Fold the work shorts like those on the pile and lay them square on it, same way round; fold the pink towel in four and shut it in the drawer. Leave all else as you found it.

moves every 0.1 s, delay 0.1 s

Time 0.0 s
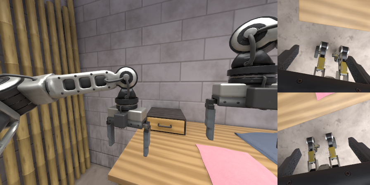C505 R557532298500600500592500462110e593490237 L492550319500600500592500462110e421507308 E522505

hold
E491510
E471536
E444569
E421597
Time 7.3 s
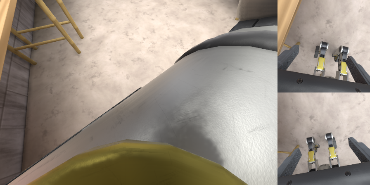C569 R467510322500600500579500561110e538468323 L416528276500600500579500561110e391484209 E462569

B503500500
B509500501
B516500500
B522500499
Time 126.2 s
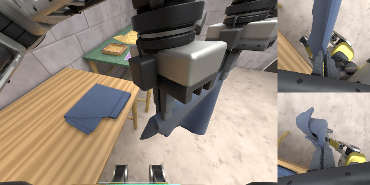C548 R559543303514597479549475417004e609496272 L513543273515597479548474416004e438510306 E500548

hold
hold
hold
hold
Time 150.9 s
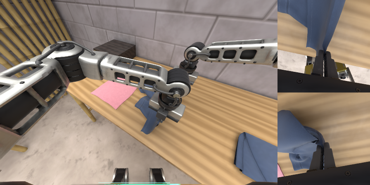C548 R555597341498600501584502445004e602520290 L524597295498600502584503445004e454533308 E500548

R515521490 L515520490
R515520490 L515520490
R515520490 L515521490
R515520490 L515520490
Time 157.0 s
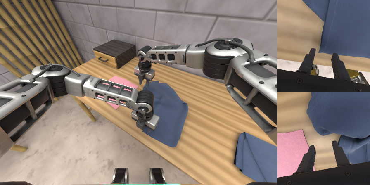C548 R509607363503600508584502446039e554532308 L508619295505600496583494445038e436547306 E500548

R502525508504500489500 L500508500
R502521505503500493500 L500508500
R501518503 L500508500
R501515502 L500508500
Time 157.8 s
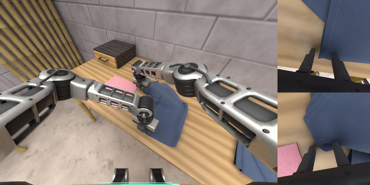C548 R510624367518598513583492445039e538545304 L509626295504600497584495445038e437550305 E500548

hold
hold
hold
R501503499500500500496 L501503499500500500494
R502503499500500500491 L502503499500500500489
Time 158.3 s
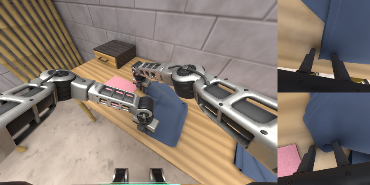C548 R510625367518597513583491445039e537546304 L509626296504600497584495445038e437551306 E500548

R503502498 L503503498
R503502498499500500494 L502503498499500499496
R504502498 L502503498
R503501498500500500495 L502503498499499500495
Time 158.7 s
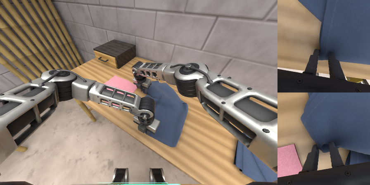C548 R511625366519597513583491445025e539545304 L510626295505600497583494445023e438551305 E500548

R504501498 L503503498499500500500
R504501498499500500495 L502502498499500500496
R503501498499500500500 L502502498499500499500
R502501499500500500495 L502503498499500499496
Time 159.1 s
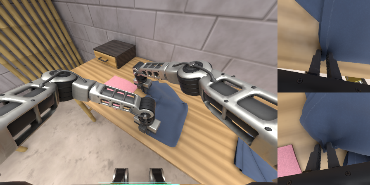C548 R512625366519597513583491446015e542544305 L511626295506600496583493445014e438551305 E500548

R503501499 L502502498499500499500
R503501498500500500497 L502502498499500499497
R504500498 L502502498499500499500
L502502498499500499500
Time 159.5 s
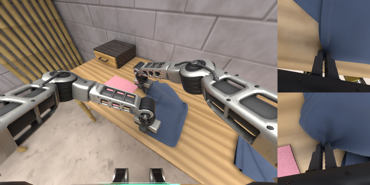C548 R513625365519597513584491446007e544543306 L512626294508600496583491445006e438552305 E500548

R502502499 L501502498498500498500
R502502499
hold
hold
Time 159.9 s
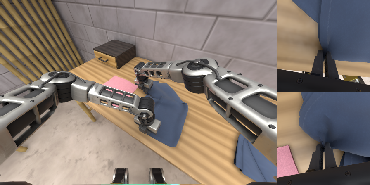C548 R514625365518597513584492446007e545543306 L512626293510599494583488446006e437552305 E500548

hold
L500502500
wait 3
R503489499 L501499499
R505476498 L502495498
R507469498500500500495 L503492497500500500490
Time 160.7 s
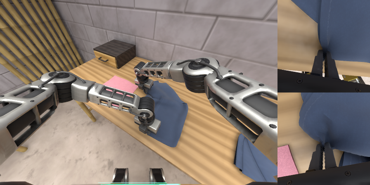C548 R514623364519597513584491446006e547541306 L512626293510599494583488446006e438552305 E500548

R507470496 L503492497
R510470496 L503493497
R512469496500500501500e520473501 L503493497e501498501
R514468495 L504493498499499499500e502497501
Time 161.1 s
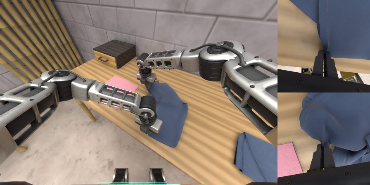C548 R517610363519597513584491446004e555531308 L513622292510599494583488445004e438551305 E500548

R516468493 L504494498
R519469492500500501500 L504495498
R521469493 L504495497
R521471492 L504494497
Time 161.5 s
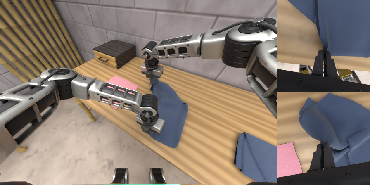C548 R524597360517598514584493446004e565520306 L515620291511599493583487446004e439550306 E500548

R521473491500500500500 L505493497
R522476491 L505493497
R522479491500501501500 L506493496499500499500
R521483490501501501500 L506493496
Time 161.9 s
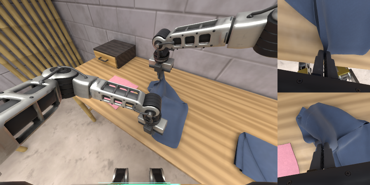C548 R533585356516598515584494446004e577512302 L517617290511599493583487446004e441549306 E500548

R521485490 L506492496
R521485489501500500500 L506492496
R522485489501500500500 L507491495
R522486489501500500500 L508490495
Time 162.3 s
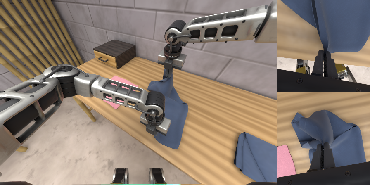C548 R542578352515598516584496445004e587507297 L519614288512599492583486446004e443548307 E500548

R523487488501500500500 L508490495
R523488488501500500500 L509490495
R523489487501500500500e522493481 L509489494
R524490487501500500500e522494480 L510489494
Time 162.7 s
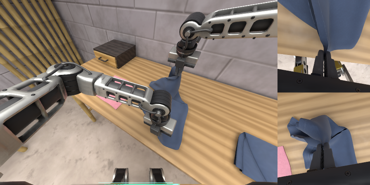C548 R552572347515597518584497445004e597505290 L523609286512599492583486446004e447546307 E500548

R524491486501500500500 L510489493
R525493486501500500500 L511488493
R525494485502500500500 L511487493
R525495485 L511487493
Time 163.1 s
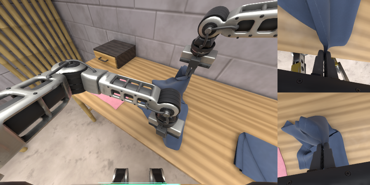C548 R562569341514597520584499446004e606504281 L527605283512599492583486446004e452544307 E500548

R524497486501500500500 L510488493
R515499491 L507493496
hold
L500500500
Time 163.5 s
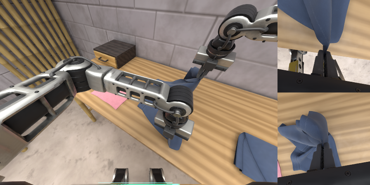C548 R571567335514597522584500446004e614506272 L531600280512599492583486446004e456542307 E500548

hold
hold
hold
hold
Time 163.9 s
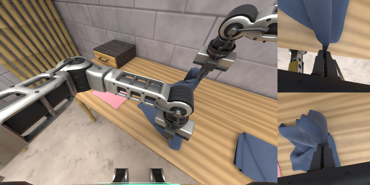C548 R571567335514597522584500446004e614506273 L531600280512599492583486446004e456542307 E500548

hold
hold
hold
hold
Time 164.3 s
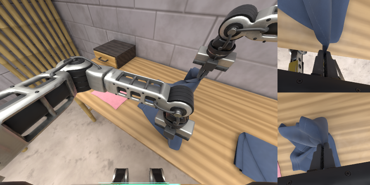C548 R571567335514597522584500446004e614506273 L531600280512599492583486446004e456542307 E500548

hold
hold
hold
hold
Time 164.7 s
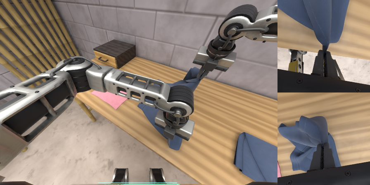C548 R571567335514597522584500446004e614506273 L531600280512599492583486446004e456542307 E500548

hold
hold
hold
hold
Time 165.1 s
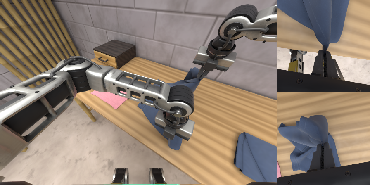C548 R571567335514597522584500446004e614506273 L531600280512599492583486446004e456542307 E500548

hold
hold
hold
hold
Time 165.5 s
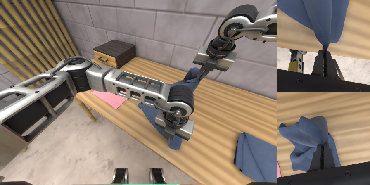C548 R571567335514597522584500446004e614506273 L531600280512599492583486446004e456542307 E500548

hold
hold
hold
hold
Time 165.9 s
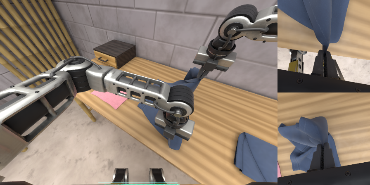C548 R571567335514597522584500446004e614506273 L531600280512599492583486446004e456542307 E500548

hold
hold
hold
hold
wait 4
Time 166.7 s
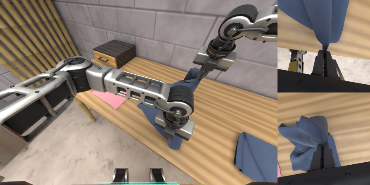C548 R571567335514597522584500446004e614506273 L531600280512599492583486446004e456542307 E500548

hold
hold
hold
hold
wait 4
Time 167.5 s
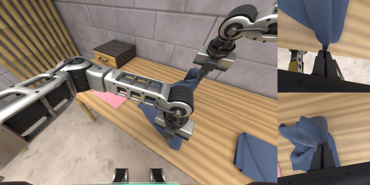C548 R571567335514597522584500446004e614506273 L531600280512599492583486446004e456542307 E500548

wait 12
B500500499
B500500498
R499500501 L499500500 B500500497
R498500501 L499500501 B500500496
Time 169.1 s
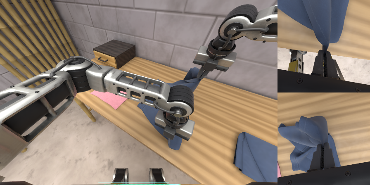C548 R571567335514597522584500446004e614506273 L531600280512599492583486446004e456542307 E500548

R497499502500499500500 L498500501 B500500494
R497499502 L498500501500499500500 B500500493
R496500502500499500500 L498500501 B500500492
R495500503500499500500 L497500502500498500500 B500500491
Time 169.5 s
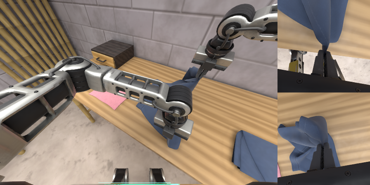C548 R570567336514597522584500446004e613506274 L531600281512599492584486447004e455542307 E500548

R494500504500498500500 L497500502 B500500489
R493499504 L496499502501498500500 B500500488
R492499505501498500500 L496499501501498500500 B500500487
R490500505501497500500 L495500502500498500500 B500500486
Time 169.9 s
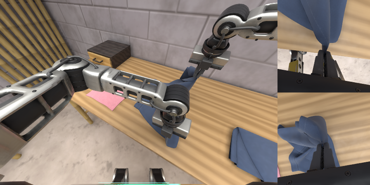C548 R567567338513597522586500448004e611506276 L529600281512599493585486449004e453542307 E500548

R489500506500497500500 L495501503500497500500 B500500485
R489500506500498500500 L494500503500497500500 B500500484
R488500506500497500500e490495508 L494500502500497500500 B500500483
R487500506500497500500 L493500503500497500500 B500500482
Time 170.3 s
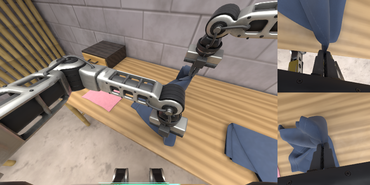C548 R563568340513597523588500452004e608505279 L527600283513599494587486452004e451541307 E500548

R486499507500497500500 L493500503500497501500 B500500482
R485499507500497500500 L492499503500497500500 B500500481
R484500507500496500500 L492500503500496500500 B500500480
R484500508501496500500 L492500503500496500500 B500500479
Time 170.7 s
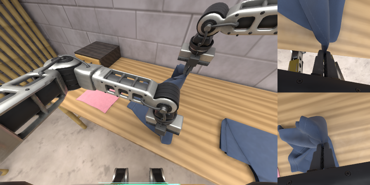C548 R557567343512597523590500456004e604503284 L524600284513599494589486457004e447541307 E500548

R483500508501496500500 L492500503500496500500 B500500478
R483499507500496500500 L491500503500496500500 B500500477
R481499507500496500500 L490500503500496500500 B500500477
R481500507500496500500 L490500503500496500500 B500500477
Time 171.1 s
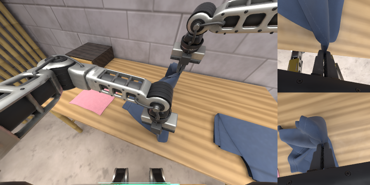C548 R549567347510597524592500462004e599503288 L520600285513599495591486462004e443541307 E500548

R480500507500495500500 L489500503500495500500 B500500476
R479500507500495501500 L489500502500495501500 B500500476
R479499507500495501500 L489500502500495501500 B500500475
R479500506500495500500e483497509 L489500502500496500500 B500500475
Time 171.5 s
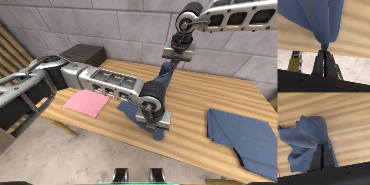C548 R541567350508597524595500468004e593503292 L516600286513599496594486469004e439541307 E500548

R478500506501495500500 L489500503500495500500 B500500475
R477499506501495500500 L489500502500495500500 B500500475
R478500505500495500500 L489500502500495500500 B500500475
R477500505500495500500 L489500502500495500500 B500500474
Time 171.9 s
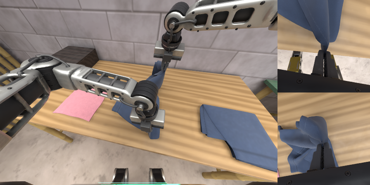C548 R531567352506597525597500476004e585503296 L511600287513599497596486475004e433541307 E500548

R477500505500495500500 L488500501500495500500 B500500474
R477500504500495500500 L488500501500495500500 B500500475
R477500503500495500500 L488500501500495500500 B500500475
R476499503501495500500 L488500501500495500500 B500500475
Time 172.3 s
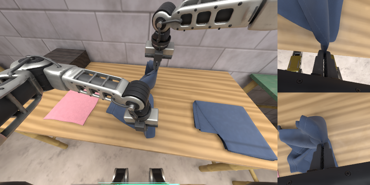C548 R521567354504597525599500483004e578504300 L506600288514599498597486483004e428541306 E500548

R477499503501496500500 L488500500500495500500 B500500475
R477500503500495500500 L489500500499495500500 B500500476
R477500502500495500500 L489500500499495500500 B500500476
R477500502500495500500 L489500500500495500500 B500500476
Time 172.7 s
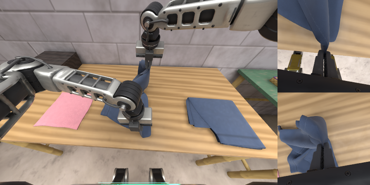C548 R511567356503597526600500490004e570505302 L501600288514599498598486490004e423541304 E500548

R478499501500495500500 L489500500501496501500 B500500477
R478500500500496500500 L489500500500496501500 B500500478
R478500500500496500500 L489500500500495500500 B500500478
R479500500500495500500 L489500499500495500500 B500500478
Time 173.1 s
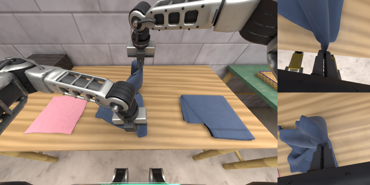C548 R502567356501597526600500497004e562506304 L496600288514599500599486497004e418541303 E500548

R480499500501495501500e484499501 L490500499500496500500 B500500479
R481499499501496501500 L491500499500496500500 B500500480
R481499499500496500500 L491500499500496500500 B500500481
R481500499500496500500 L490500498500496500500 B500500482
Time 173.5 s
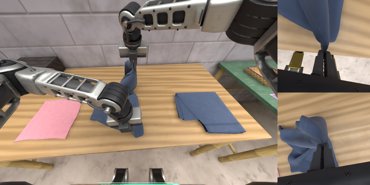C548 R493567356499597526600500503004e555506304 L492600288514599501599486503004e413541301 E500548

R481500499500496500500 L491500498500496500500 B500500483
R483500498500497500500 L491500499500496500500 B500500484
R484500498500497500500 L492500499500497500500 B500500485
R485500498501497500500 L493500499500497500500 B500500486
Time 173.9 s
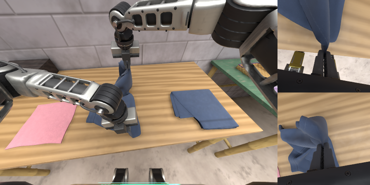C548 R486567355498597525600500509004e549508305 L488600287514599501599486509004e409541299 E500548

R486500498501497500500 L493500498500497500500 B500500487
R487499498500497500500 L493500498500497500500 B500500488
R488499498500497500500 L494500499500497500500 B500500489
R489500498500498500500 L495500499500497500500 B500500490
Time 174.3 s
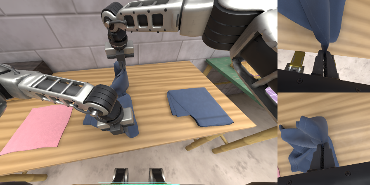C548 R480567355497597526599500513004e544509304 L485600287514599502598486513004e406541297 E500548

R490500498500498500500 L495500499 B500500491
R491500499500498500500 L495500498500498500500 B500500493
R491500499500498500500 L496500498 B500500494
R493500499 L497500499500498500500 B500500495
